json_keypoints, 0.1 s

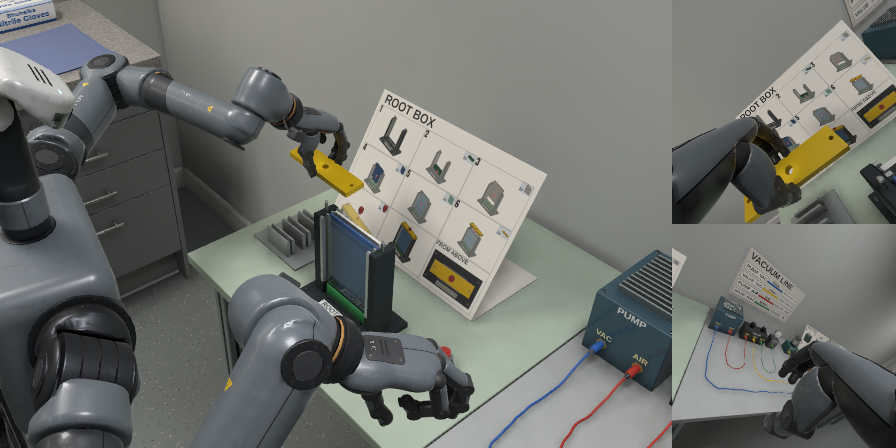R 370 -444 315, 22 -8 -97, 90 -37 24, 54, tips 17 11 124, 27 81 125, 6 82 125, -13 40 66. L 575 174 222, 10 6 -99, -98 -17 -11, 37, tips 17 -18 124, 26 -72 124, 6 -71 124, -14 -43 56. Base. Camera 58 -847 943, 37 71 -60, 88 -47 0
{"right": {"points": [342.8, -434.4, 431.8, 336.4, -430.7, 306.4, 402.6, -458.3, 324.0], "thumb": [17.0, 11.5, 124.0], "index": [26.7, 81.4, 125.1], "middle": [5.6, 82.2, 125.0], "ring": [-13.1, 40.5, 66.5]}, "left": {"points": [562.9, 166.9, 341.1, 547.0, 169.2, 218.8, 603.0, 179.0, 225.1], "thumb": [17.2, -17.9, 123.5], "index": [25.8, -71.8, 124.3], "middle": [5.6, -71.3, 124.4], "ring": [-13.6, -43.0, 56.1]}, "base": [0.0, 0.0, 0.000]}

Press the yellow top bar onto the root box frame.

{"right": {"points": [342.5, -434.8, 431.8, 336.0, -430.9, 306.4, 402.6, -458.6, 324.1], "index": [26.9, 81.1, 125.0], "middle": [5.6, 82.2, 125.1], "ring": [-13.3, 40.4, 65.8]}, "left": {"points": [560.4, 120.7, 358.0, 549.4, 122.2, 236.6, 591.2, 129.8, 240.4], "thumb": [22.1, -61.8, 106.5], "index": [23.9, -49.9, 117.9], "middle": [5.6, -47.9, 114.2], "ring": [-13.5, -43.1, 56.0]}}
